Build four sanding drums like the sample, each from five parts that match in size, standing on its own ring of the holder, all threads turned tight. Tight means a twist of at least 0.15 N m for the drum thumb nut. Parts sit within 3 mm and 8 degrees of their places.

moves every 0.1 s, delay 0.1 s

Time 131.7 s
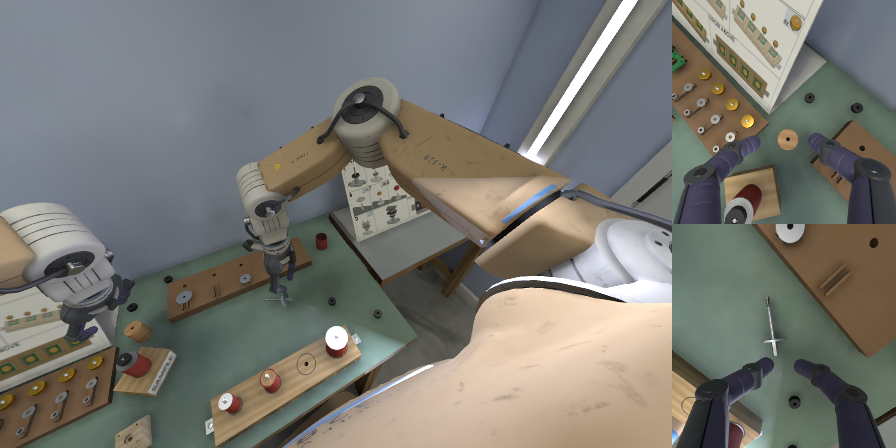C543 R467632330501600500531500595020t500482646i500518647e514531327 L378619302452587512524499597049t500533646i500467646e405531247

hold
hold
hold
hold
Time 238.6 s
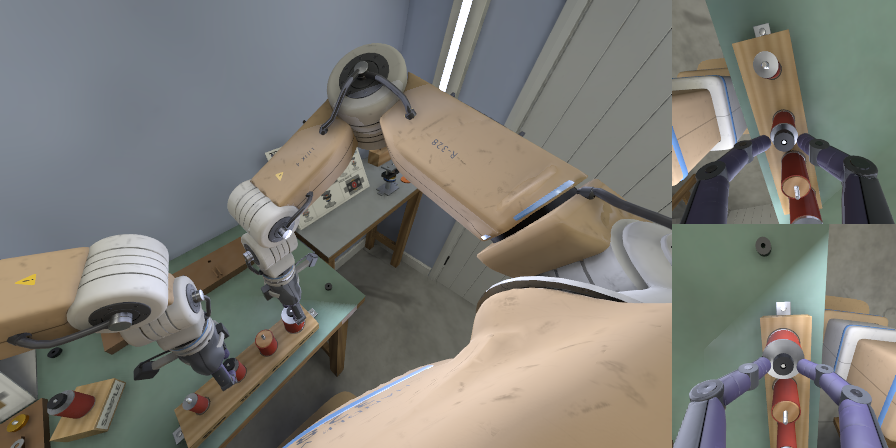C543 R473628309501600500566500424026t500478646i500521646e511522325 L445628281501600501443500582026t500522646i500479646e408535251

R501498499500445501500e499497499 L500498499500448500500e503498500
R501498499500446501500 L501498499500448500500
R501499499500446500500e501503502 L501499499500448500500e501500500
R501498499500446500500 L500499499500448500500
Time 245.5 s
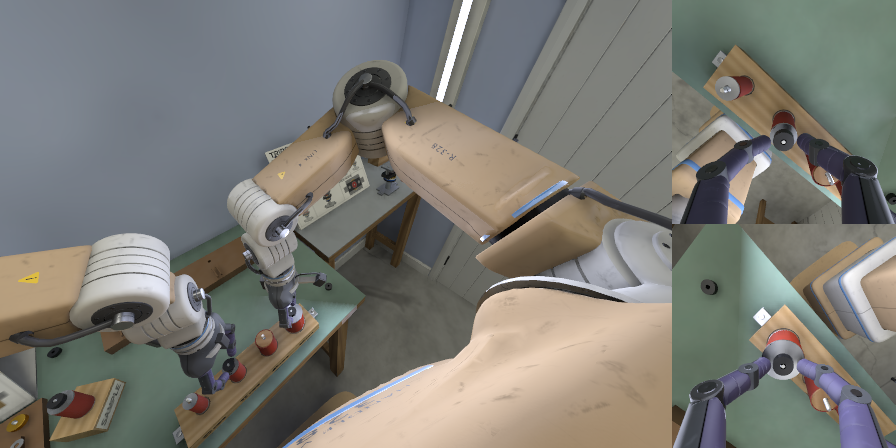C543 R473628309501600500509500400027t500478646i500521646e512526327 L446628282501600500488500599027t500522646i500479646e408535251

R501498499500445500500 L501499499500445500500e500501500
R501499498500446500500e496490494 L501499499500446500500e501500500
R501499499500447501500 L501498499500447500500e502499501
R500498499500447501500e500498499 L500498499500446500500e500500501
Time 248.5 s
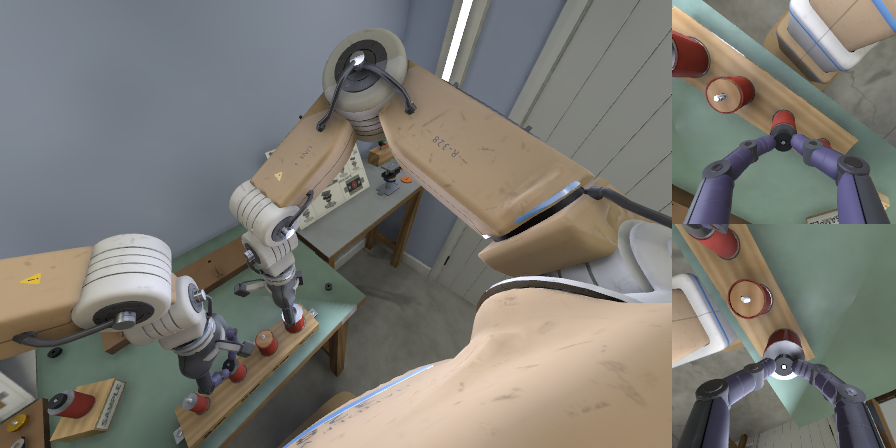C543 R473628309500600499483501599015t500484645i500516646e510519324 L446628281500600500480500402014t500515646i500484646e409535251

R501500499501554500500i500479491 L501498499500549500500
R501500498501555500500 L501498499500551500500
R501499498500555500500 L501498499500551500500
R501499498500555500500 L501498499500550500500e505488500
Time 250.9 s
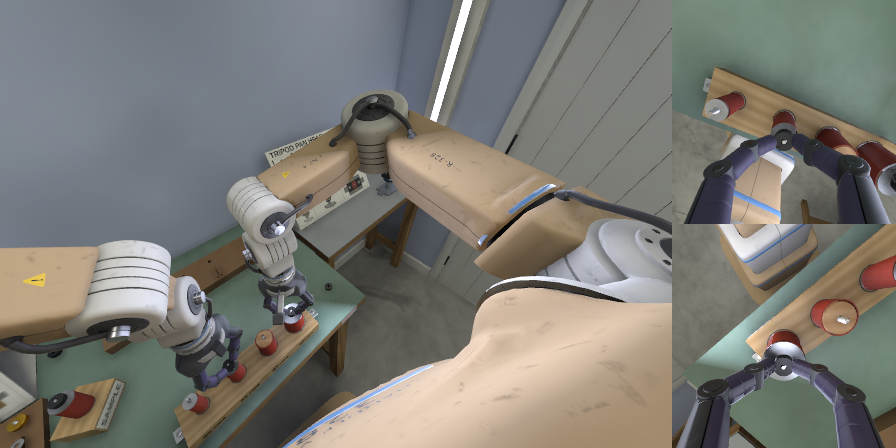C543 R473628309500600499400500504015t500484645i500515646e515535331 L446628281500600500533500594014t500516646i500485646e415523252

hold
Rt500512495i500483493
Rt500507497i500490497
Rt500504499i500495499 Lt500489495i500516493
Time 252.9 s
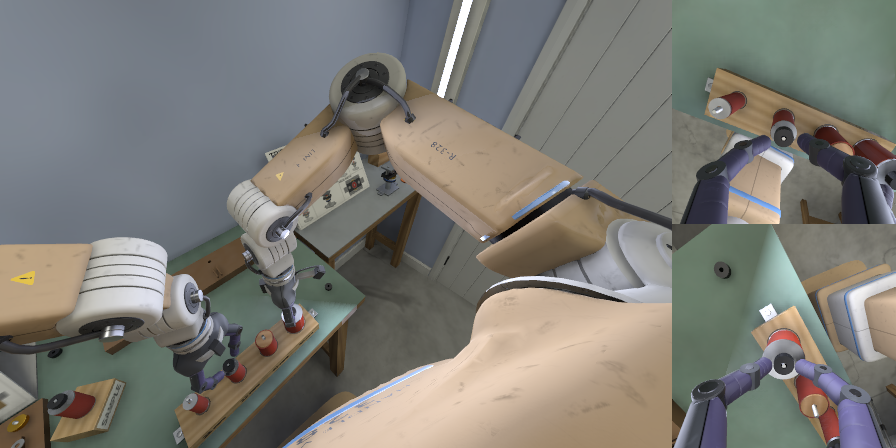C543 R473628309501600500531500405023t500480646i500519646e511524326 L446627281500600500533500594027t500522646i500479646e414522251

R501498499500450501500
R500498499500454500500t500499500i500501500e499499499
R500499498500472500500
R500499499500490500500
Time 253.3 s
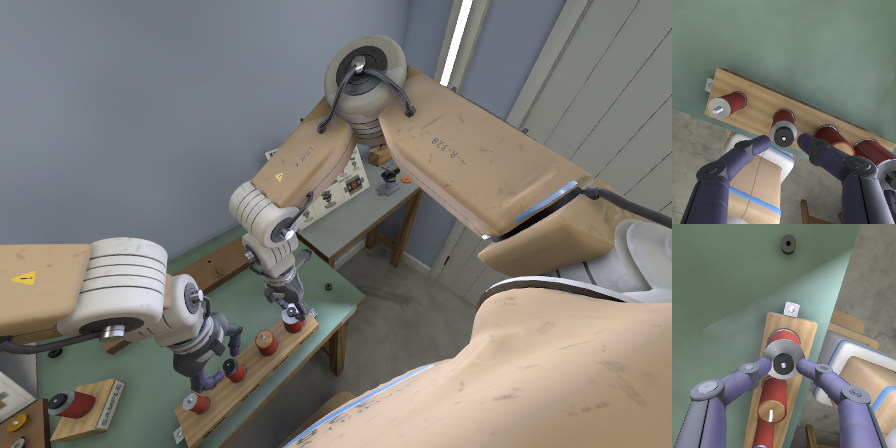C543 R473628309500600500586500449025t500479646i500521646e510521324 L446627282500600500533500594027t500522646i500479646e414522252

hold
hold
Rt500504500i500496500 Lt500495500i500505500
hold
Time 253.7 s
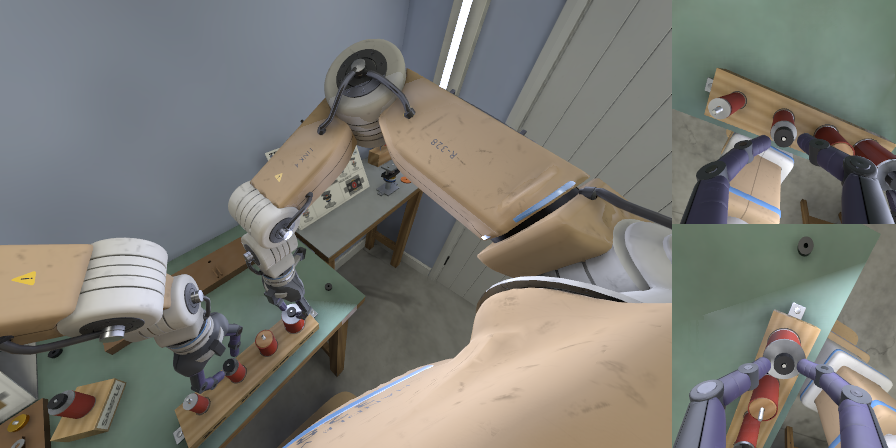C543 R473629309500600500590500457026t500478646i500521646e510521324 L446627281500600500533500594027t500522646i500479646e414522252

Ri500496500 Lt500495500
Rt500504500i500496500 Lt500495500i500505500
Ri500496500 Lt500495500i500505500
Rt500499500i500499500 Lt500495500i500505500
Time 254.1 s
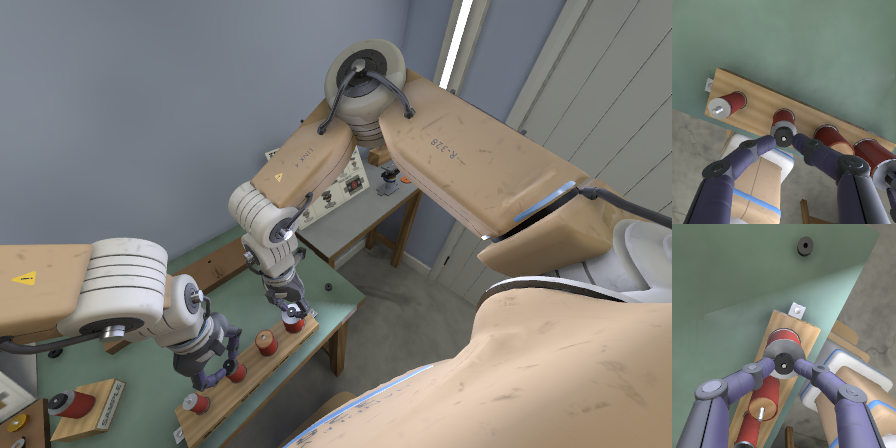C543 R473629309500600500590500457018t500483646i500517647e510521324 L446627281500600500533500594014t500515646i500484647e414522252

Rt500504498i500492497 Lt500495500i500505500
Rt500510496i500484493 Lt500494500i500505500
Rt500515494i500478490 Lt500494500i500506500
Lt500494500i500506500
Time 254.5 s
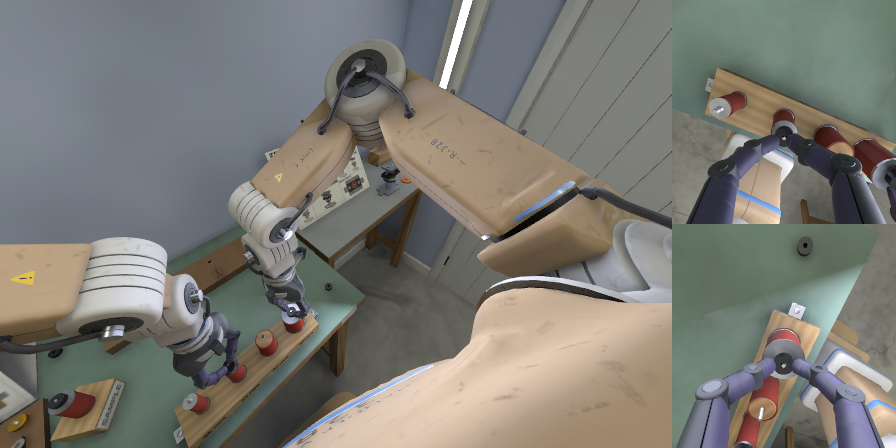C543 R473629309500600500590500457016t500483645i500516646e510521324 L446627282500600500533500594006t500510646i500487647e414522252

Lt500500499i500504499
Lt500493496i500511495
Lt500487493i500519490
Lt500482491i500524487
R501499499501503500500
R501499499501520500500
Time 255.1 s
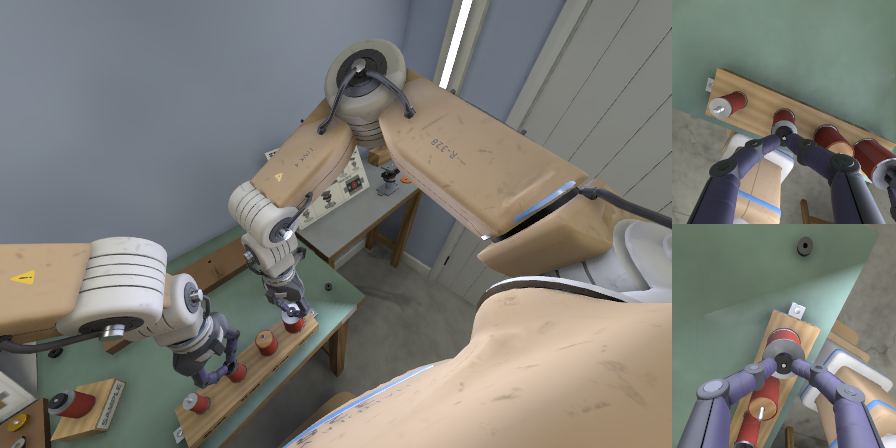C543 R473628309500600500590500457014t500484645i500515646e510521325 L445626282500600500533500594005t500510647i500488647e414522252

R500499499500539500500
R500499499500548500500
R501499499500549500500
R501500499500549500500t500510496i500485494
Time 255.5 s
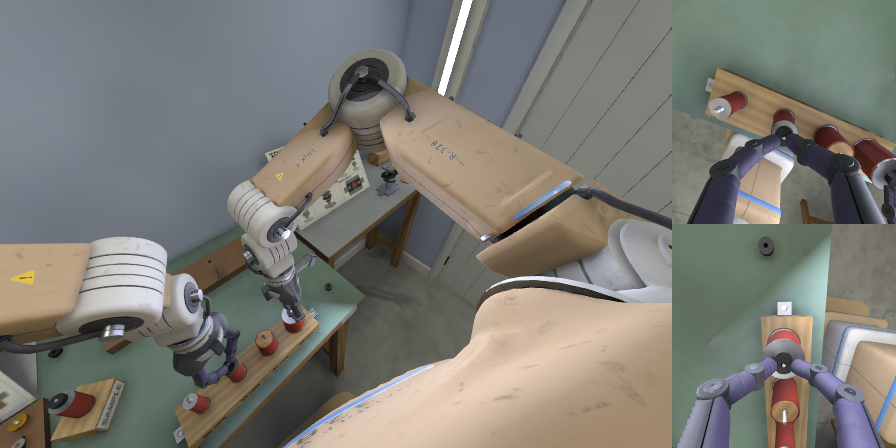C543 R473628309501600500560500420014t500485645i500515646e511524326 L445626282500600500533500594005t500510647i500488647e414522252

R501500499500549500500t500505498i500492497
R500502500500549500500t500499501i500496499e502510504
R501502500500545500500
R501502500500530500500t500501500i500494498
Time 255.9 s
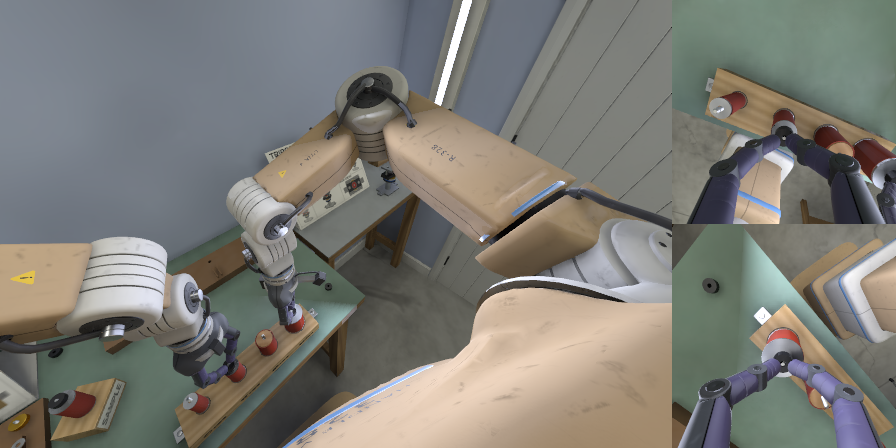C543 R472628309500600500491500400007t500489643i500512644e513528329 L445627282500600500533500594005t500510647i500488647e414522252

Rt500502500i500493498
Rt500503499i500492497
Ri500491497
Ri500490497 Lt500483492i500523488
Rt500501500i500495498 L500503499t500485493i500521490
Rt500494502i500504501 L500506499t500486494i500519491
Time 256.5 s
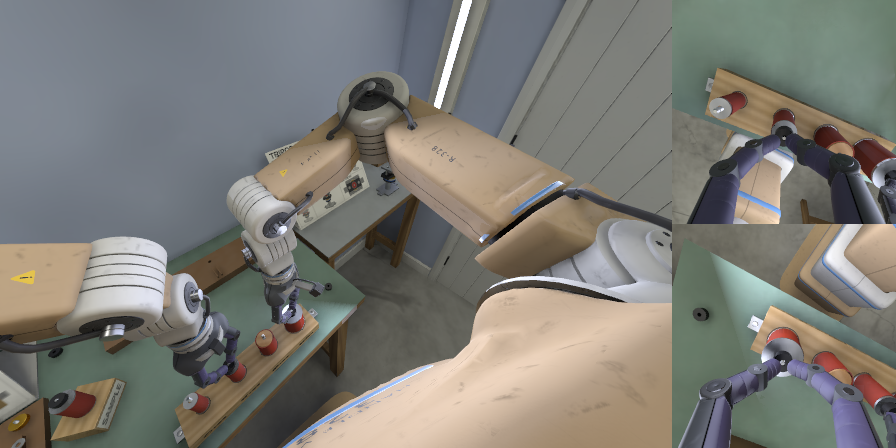C543 R472628309500600500465500406006t500489643i500511644e513529330 L445627282500600500533500594005t500510647i500488647e414522252

Rt500490503i500510503 L500508499t500487494
Rt500488503i500511503 L500510499500504500500i500518492
R502499500t500486504i500511503 L500511499500521500500t500488495i500517493
R502497500501500499500t500485504i500504501 L500510499499540500500e501509503
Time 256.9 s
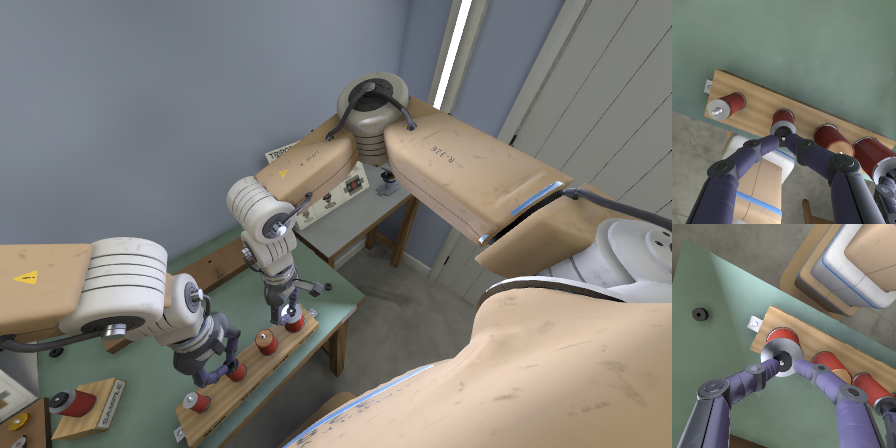C543 R472628310500600500465500406017t500486643i500519647e513529330 L445627282501600501540499592005t500509646i500487646e414522252

R501497499t500493502i500501500 L500510499499549500500t500489496e501510503
Rt500501500 L500510498500553500500i500517494e499509502
R500498499 L500510498500552500500t500490496e500510503
Rt500503499 L500510499500553500500e501509503
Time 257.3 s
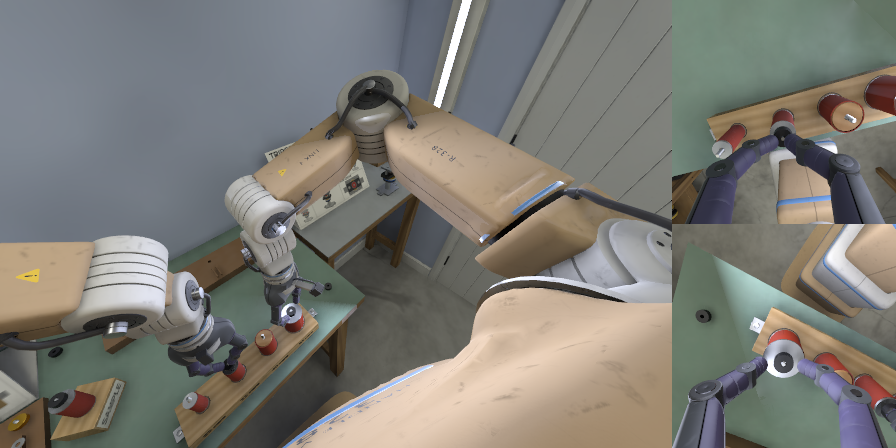C543 R473627309501600501465501406030t500475647i500522647e513529330 L445627282500600500590500544005t500508646i500486646e414522252

L500510498500553500500e502509503
L500509497500548500500e501507502
L500505497500531500500e500503501
L500501497
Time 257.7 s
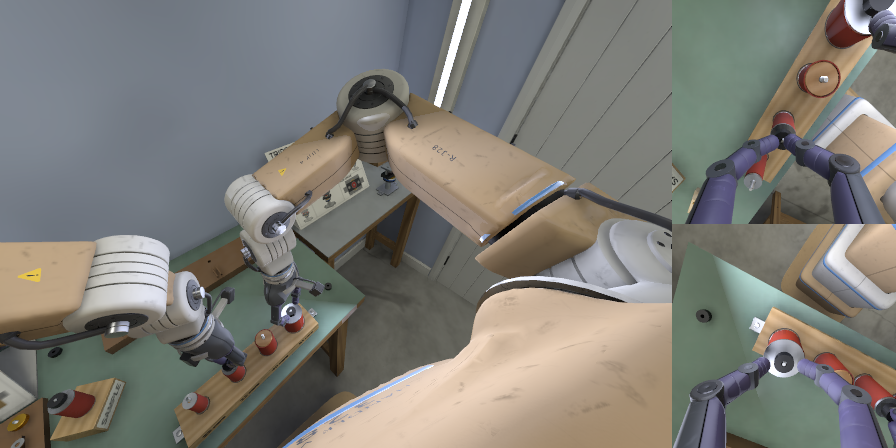C543 R473627309501600500465501406028t500478646i500522647e513528329 L445627283500600500597500475004t500508646i500487646e414522252

L500500497
hold
hold
hold
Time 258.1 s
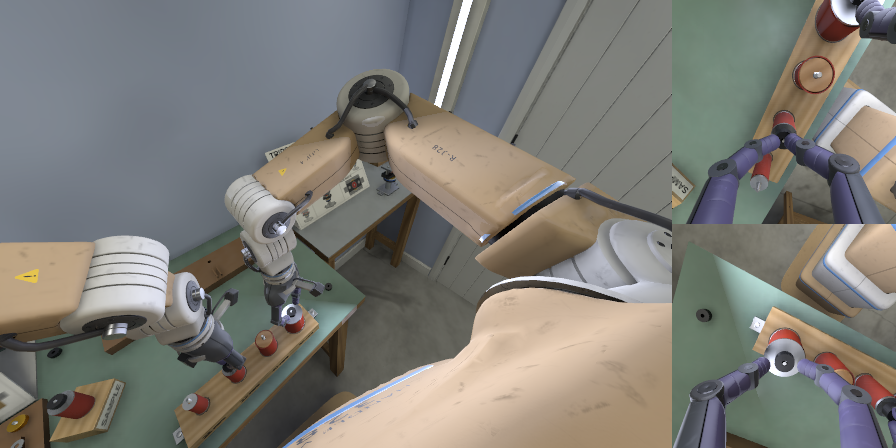C543 R473627309501600500465501406028t500478646i500522647e513528329 L446626282500600500596500471004t500509646i500488647e415522252

Rt500505500i500494500 Li500515494
Lt500496497i500509496
Rt500505500 Lt500507499i500498498
Rt500505500i500494500 Lt500514500i500490500
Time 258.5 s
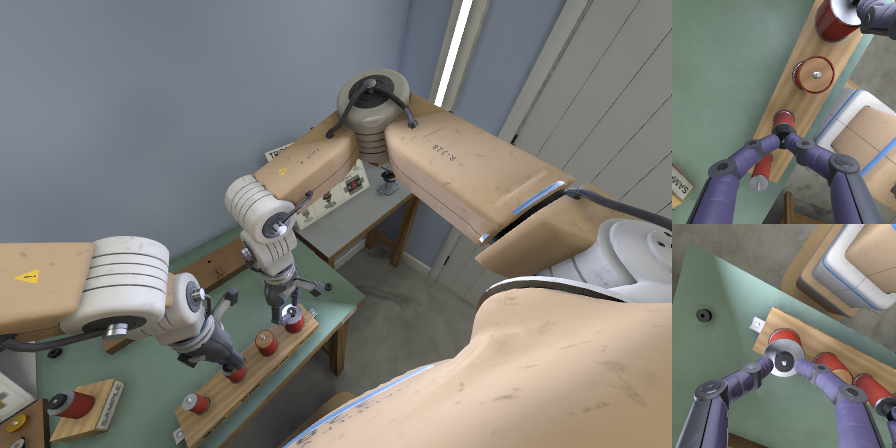C543 R473627309501600500465501406019t500482646i500517647e513528329 L446627282500600500596500471004t500509646i500488647e415522252

Rt500505500i500494500 Lt500515500i500488500
Rt500505500i500494500 Lt500511501i500489501
Rt500505500i500497500 Lt500504500i500495500
Rt500505500i500500499
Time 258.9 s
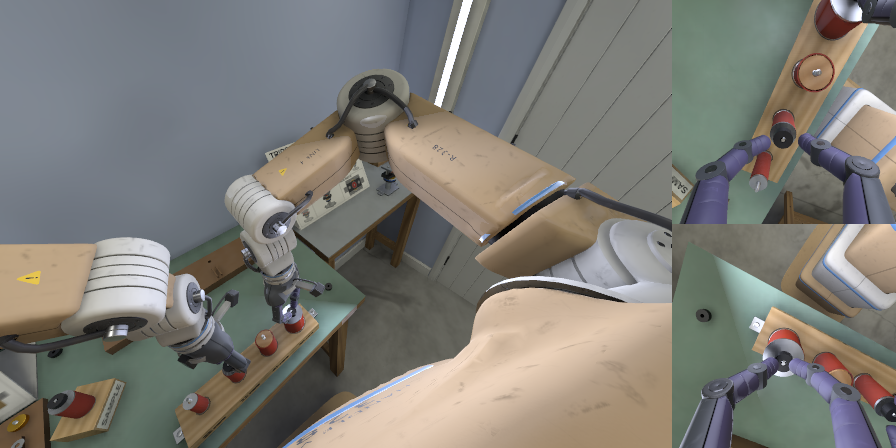C543 R473627309501600500465501406010t500487646i500513647e513528329 L446627282500600500595500470028t500523646i500478646e415522252

Rt500505500i500500499
Rt500505500
Rt500501499i500498499
Rt500504498i500492498
Rt500507496i500487495
Rt500509496i500486494
hold
L500498499
L500496499
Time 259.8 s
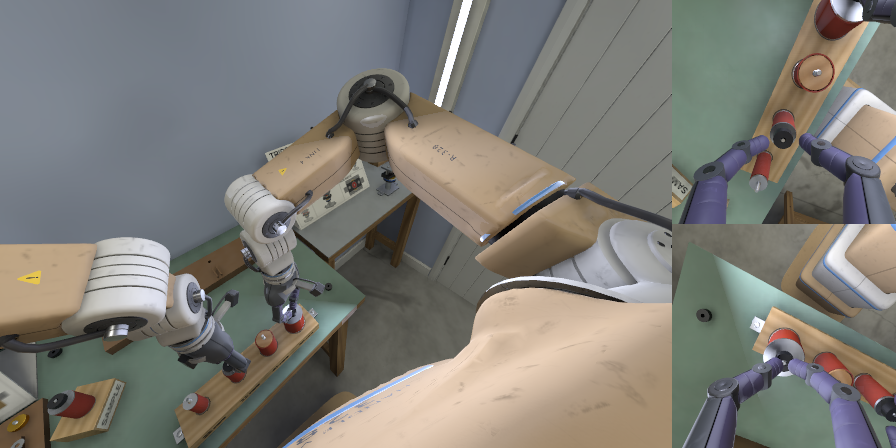C543 R473627309501600500465501406004t500491646i500512647e513528329 L446627282500600500595500470030t500524646i500477646e415522252

L500490499
L500483499
L500478498
L501476498
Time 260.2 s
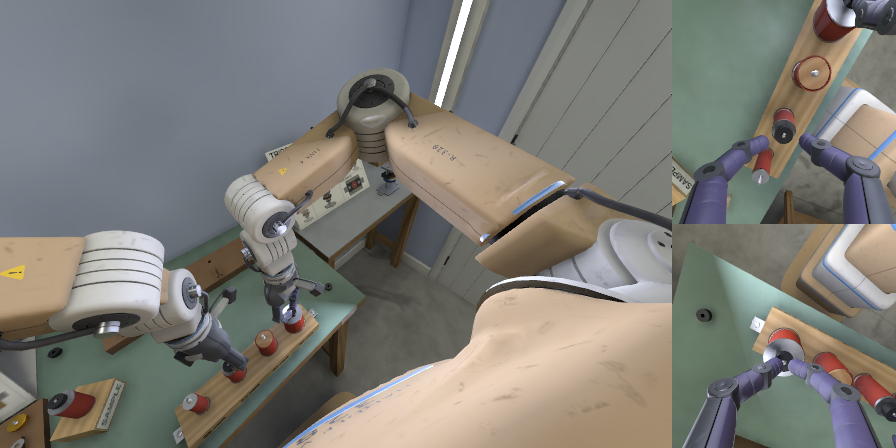C543 R473627309501600500465501406004t500491646i500512647e513528329 L446623282500600500595500470030t500524646i500477646e415519251

L500481499
L500486499
L500492499
hold
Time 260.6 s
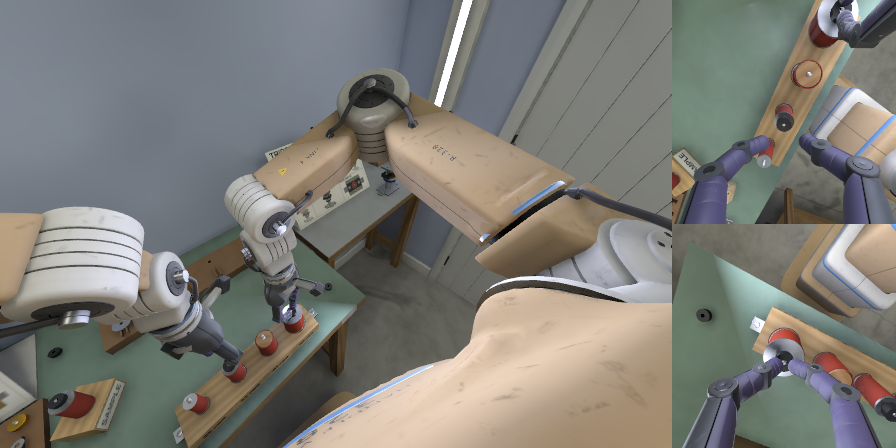C543 R473627309501600500465501406004t500491646i500512647e513528329 L446615282500600500595500470030t500524646i500477646e414514248

hold
R500502499
R500505499
R501508499
R501510499500503500500 L500499499
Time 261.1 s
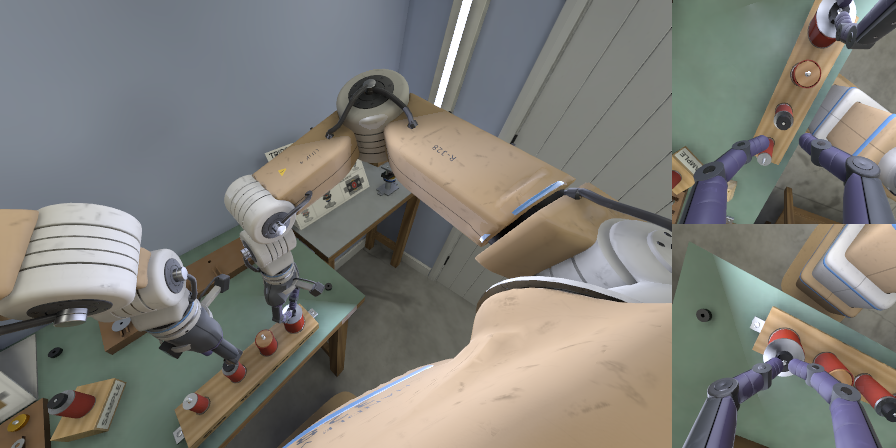C543 R473627309501600501465501406005t500491646i500512646e513528329 L445615282500600500595500470030t500524646i500477646e414514248

R500510499500521500500
R500510499500541500500
R501510499499549500500e501515503
R501510499499552500500
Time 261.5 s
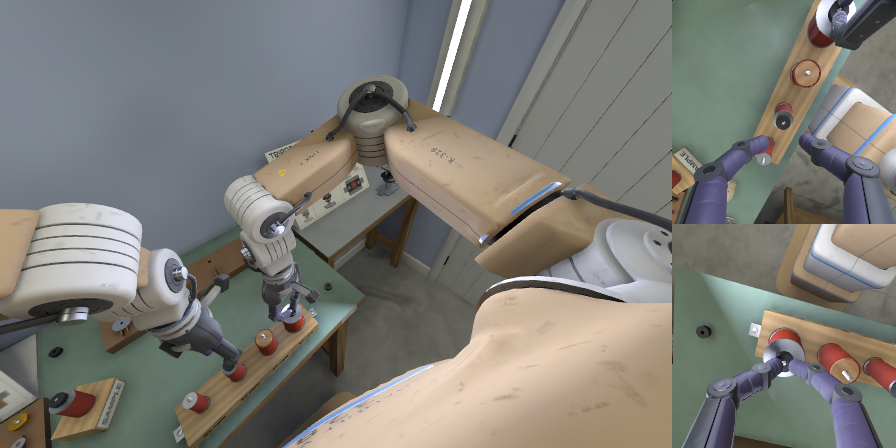C543 R472627310501600501439501421005t500491645i500513646e513531330 L445615282500600500595500470030t500524646i500477646e414514249

R500510499500552500500
R501510498500551500500
R501510498500552500500e500508502
R501509496499548500500e499504500
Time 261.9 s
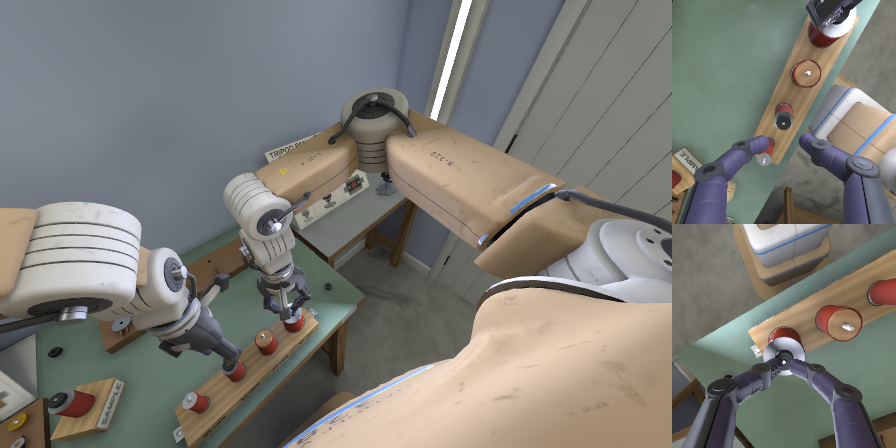C543 R472627310501600500401501485006t500491645i500513646e514534331 L445614282500600500595500470030t500524646i500477646e414514249

R500504495499531501500
R500500495
R500500495
R500500495500501500500
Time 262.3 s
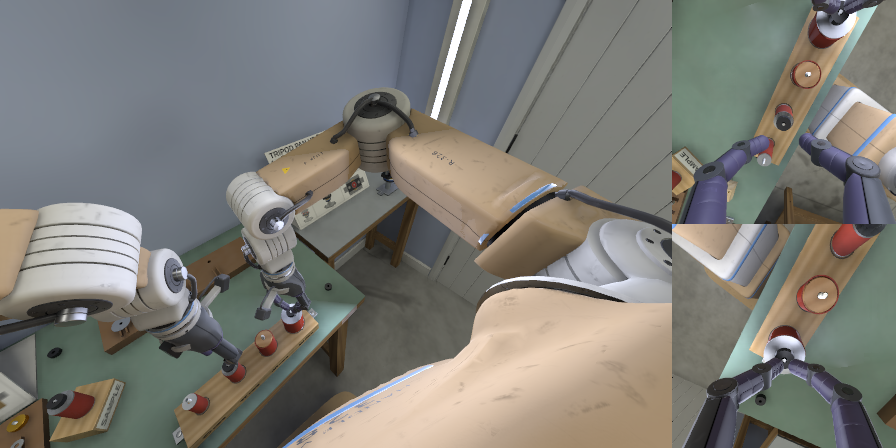C543 R473627310501600500405501530005t500491646i500512646e515534331 L445614282500600500595500470030t500524646i500477646e414513248

hold
hold
R499499496t500506497i500488496 L491500494500495500500t500509500i500491500
R499497496499499500500t500497499i500497498 L480502489500488500500
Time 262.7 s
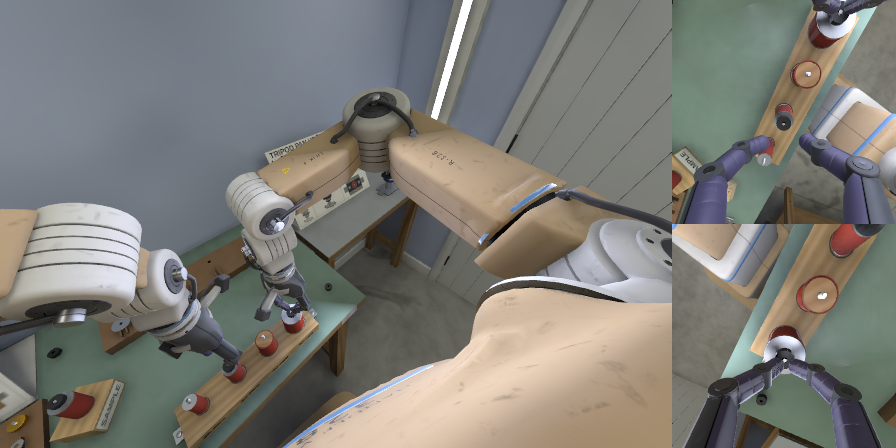C543 R473627309501600500405501531005t500492646i500513646e515533331 L446614281500600500595500470030t500524646i500477646e414513248

R499489496499496500500t500487500i500507500 L467505483500480500500
R498483497500492500500t500484500i500511500 L458507479500474500500
R496487499500480500500t500487501i500513501 L452508476500470500500
R493495501500467500500i500508501 L448509475500467500500
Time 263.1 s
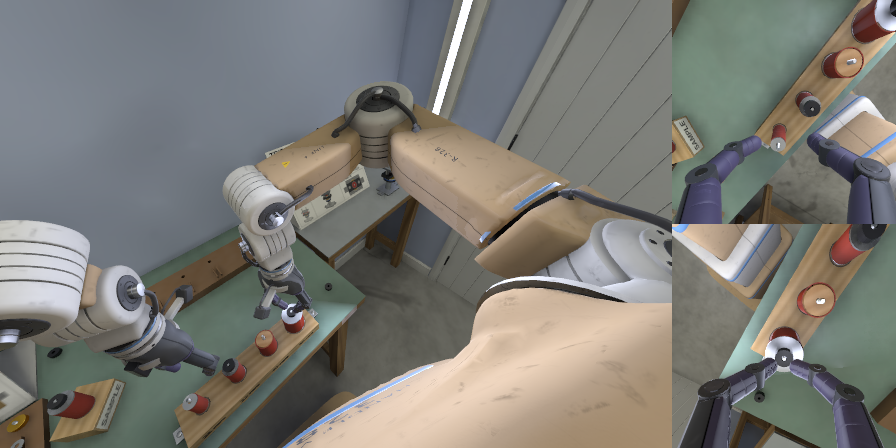C543 R473623309501600499403501525018t500482645i500516646e515531331 L433617276500600500600500498047t500532646i500468646e402515242

R492499502500459500500 L446509474500467500500
R491500502500457500500e491491492 L448508474500468500500e468508466
R491500501500454500500 L448508474500467500500e469514463
R491499501500453501500 L448508475500467501500e471519462
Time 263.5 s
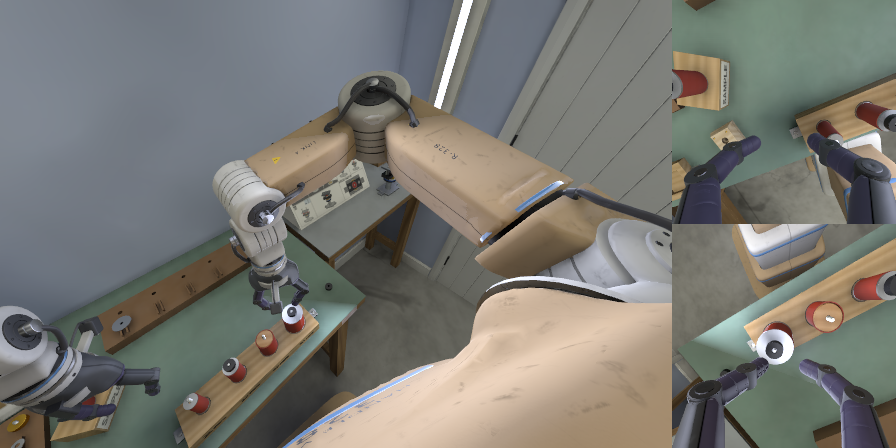C543 R469622310501600500405501469032t500476646i500524647e513528328 L409621265501600500589499546048t500533646i500468646e386519227

R492499501500453501500 L447509475500466501500e476521463
R492499502500455501500 L449508476499467501500e481518465
R492500502500455500500 L449508475499468501500
R492500503500453500500 L448508475500467501500
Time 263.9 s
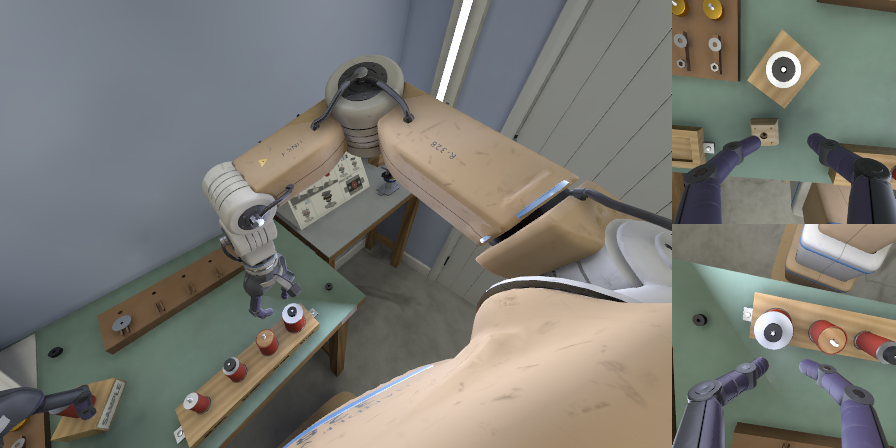C543 R465622311501600500448500415032t500476646i500524647e510524325 L386625255501600500555499583048t500533646i500468646e374527210

R492500503500453501500 L448509475500467501500e491517473
R492500502500454501500 L449508476500467501500e494518480
R493499502500459501500 L454507478500470501500
R495499502500465500500 L460505481500475501500
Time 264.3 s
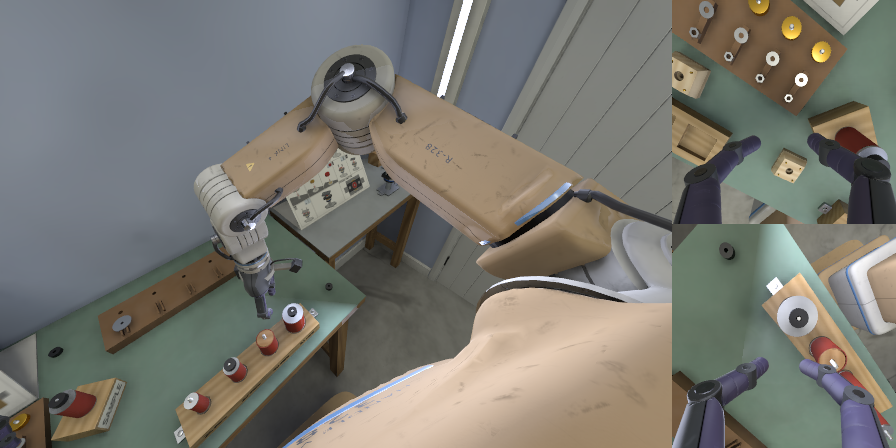C543 R461623312500600500516500401032t500476646i500524647e506522321 L362630244501600500507500600048t500533646i500468646e370534197

R497499501500473500500 L471503486500481501500
R498499501500482501500e497503498 L482502491500487501500
R500499500500492501500 L492500496
R502499500
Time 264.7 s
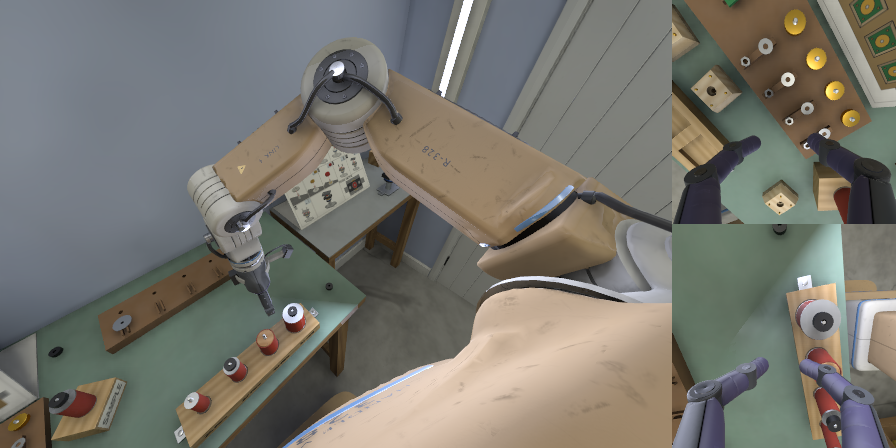C543 R459623313500600500552500415032t500476646i500524647e505521319 L349632238501600500479500598048t500533646i500468646e370537194

R502499500500500500500 L502498500500500501500
L502498500
R502499499
hold
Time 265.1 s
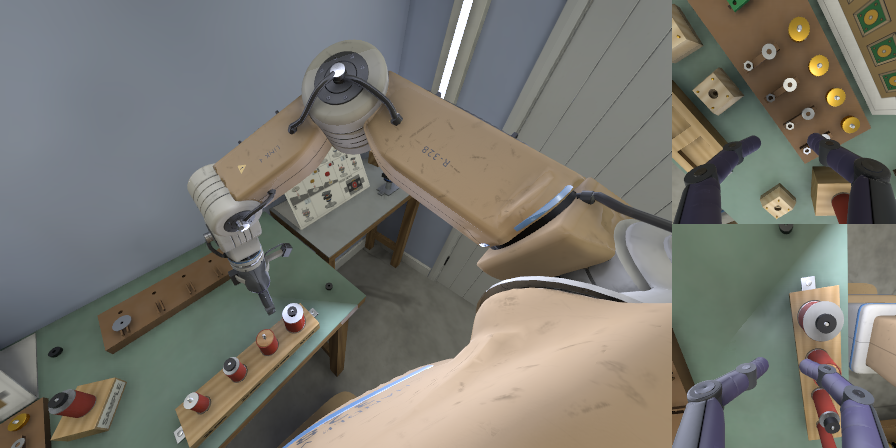C543 R458623313500600500556500417032t500476646i500524647e505521319 L348632238501600500476500597048t500533646i500468646e370537194

B502498491
B506496476
B511494460
B514492447
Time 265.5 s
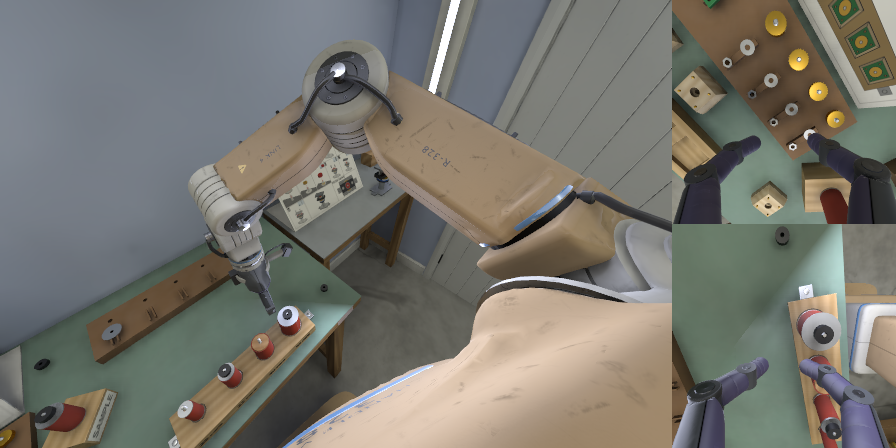C543 R458623314500600500556500417032t500476646i500524647e505521320 L348632238501600501476499597048t500533646i500468646e370537196

B516490439
B517488432
B517489435
B516490440
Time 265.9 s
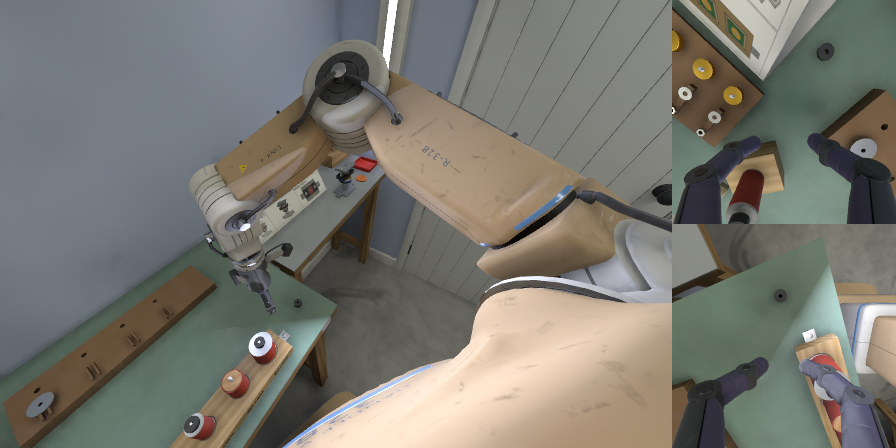C543 R459623313500600500556500417032t500476646i500524647e505521319 L348632238501600500476500597048t500533646i500468646e370537195

B513492450
B509494463
B505497479
hold
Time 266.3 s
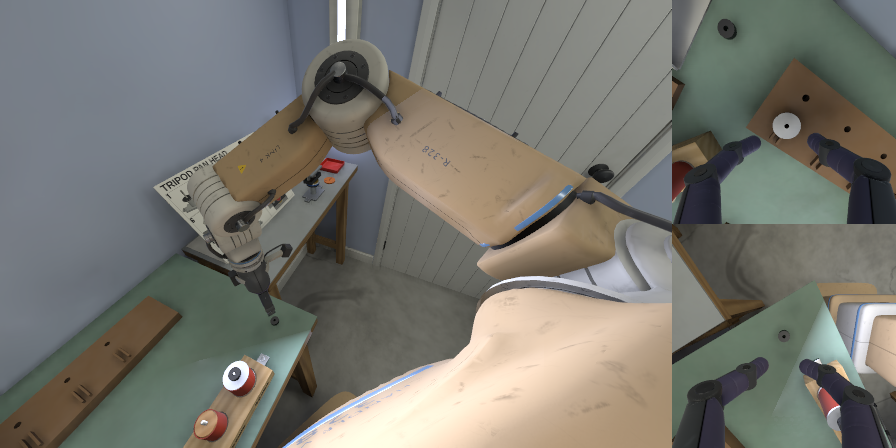C543 R458623312500600500556500417032t500476646i500524647e505521318 L348632237501600500476500597048t500533646i500468646e370537193

hold
hold
hold
hold
